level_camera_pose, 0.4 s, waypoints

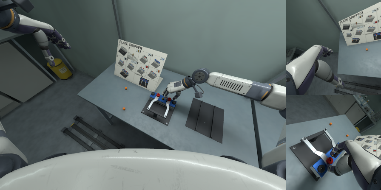R 179 519 344, 1 100 0, -99 1 14, 32, tips 15 24 125, 24 70 125, 6 71 126, -10 41 66, -21 39 59. L -331 216 354, 0 100 0, -1 0 -100, 96, tips 15 12 123, 21 -106 124, 4 -106 125, -13 -107 122, -28 -104 102. Camera 629, 0 82 58, 100 0 0
R545630336501600500401501514032t500500500i500500500m500500500r500500500l500500500 L417554339500600500499500400096t500500500i500500500m500500500r500500500l500500500

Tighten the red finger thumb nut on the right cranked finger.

R544630336500600500429500430032i500501500r500500499 L417554338
